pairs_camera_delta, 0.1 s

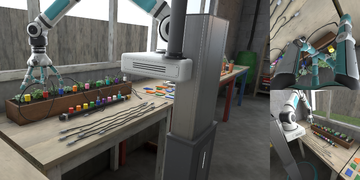R -456 -30 973, -4 97 25, -76 -19 62, 9, tips 0 -12 132, 98 -32 141, 7 11 132, -7 11 132, -90 -29 145. Base. Camera 455, 5 -97 -25

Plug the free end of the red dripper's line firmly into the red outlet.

position x=-40 y=-8 z=+31 rotation rx=+0.0 ry=-1.6 rz=+0.0 grip=-9 thumb thumb_x=+0 thumb_y=+9 thumb_z=-7 index index_x=+2 index_y=-1 index_z=-1 middle middle_x=-4 middle_y=-7 middle_z=-6 ring ring_x=+5 ring_y=-8 ring_z=-6 little little_x=+0 little_y=+0 little_z=+0 | base forward=+0 left=+0 turn_left=+0.0
